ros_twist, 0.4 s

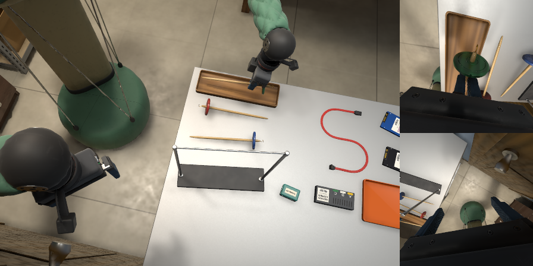R 779 -43 1151, 0 0 -100, 0 -100 0, 110. L 631 510 872, -5 -19 -98, 71 -69 9, 7. Camera 985 96 1758, -30 18 -94, 49 87 1

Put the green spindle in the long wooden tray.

right_twist: {linear: {x: 0.000, y: 0.000, z: 0.000}, angular: {x: 0.00, y: 0.00, z: 0.00}}
right_gripper: {position: 0.110}
left_twist: {linear: {x: -0.004, y: 0.023, z: -0.016}, angular: {x: -0.02, y: 0.11, z: 0.08}}
left_gripper: {position: 0.000}
